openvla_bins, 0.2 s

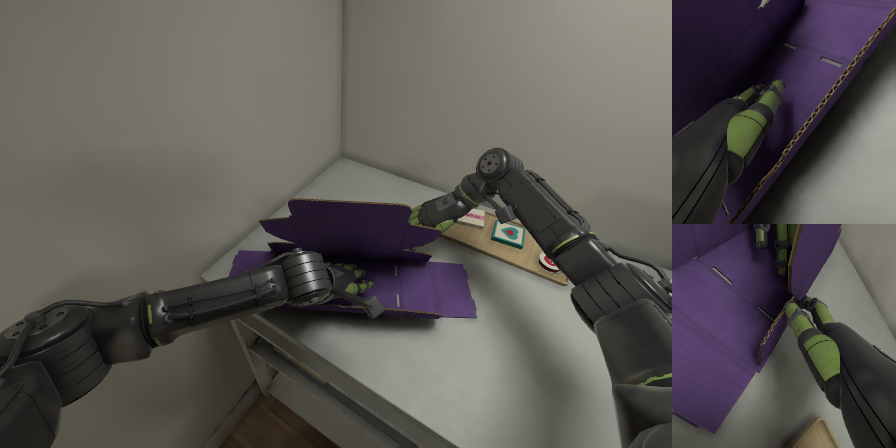R 225 51 734, 8 71 69, -100 6 5, 30, tips 55 105 73, 42 145 89, 4 156 99, -18 145 97, -40 123 85. L 6 176 645, -4 77 63, -43 56 -71, 30, tips 55 -104 74, 27 -143 97, 5 -153 102, -17 -145 98, -40 -123 85. Base. Head -15 44. Camera 571, 0 -72 -69

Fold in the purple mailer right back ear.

134 124 132 127 138 135 80 128 128 129 122 128 132 128 128 128 128 128 128 128 128 128 128 128 128 128 128 128 38 128 128 128 128 128 128 128 128 128 128 128 128 128 128 128 128 128 128 128 128
